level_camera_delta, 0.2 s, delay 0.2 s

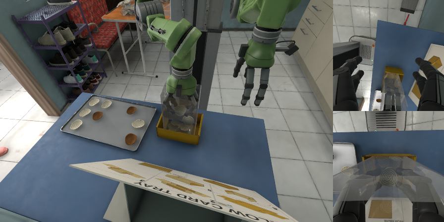R 31 434 417, -1 100 1, 97 1 -25, 31, tips 18 -23 146, 18 24 146, -18 24 147, -18 -24 147. L 234 339 411, 0 100 0, -11 0 -99, 120, tips 19 68 146, 18 -68 147, -18 -68 147, -18 68 146. Base. Camera 555, -4 73 68, 100 5 0

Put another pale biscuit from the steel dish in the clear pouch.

R500504500499501499485t500503500i500497499m500497500r500503500 L500500500500500500501t500500500i500500500m500499500r500499500 B500500500
